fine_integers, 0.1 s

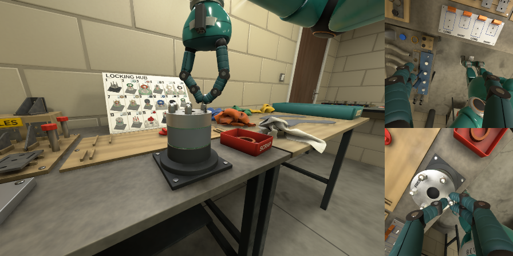R 369 -255 1014, 1 0 -100, -86 -52 -1, 1, tips 0 -9 145, 12 9 147, -12 9 147. L 339 403 1263, 0 0 -100, 0 -100 0, 126, tips 0 75 145, 12 -74 147, -12 -74 147. Base. Head -40 15. Camera 175 -60 1019, 74 -62 -26, -64 -77 0
36933,-25476,101401,-27314,15427,-81,128,0,-949,14520,1151,911,14680,-1152,866,14661,33917,40288,126274,31412,5,64,12610,0,7513,14545,1151,-7404,14655,-1152,-7405,14655,0,0,0,-6976,2617

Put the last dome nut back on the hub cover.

36936,-25464,101360,-27369,15452,-63,0,0,-272,14187,1152,370,14455,-1152,343,14477,33896,40284,126290,31414,4,67,12610,0,7513,14545,1152,-7404,14655,-1151,-7405,14655,-1,-14,-1,-6972,2616
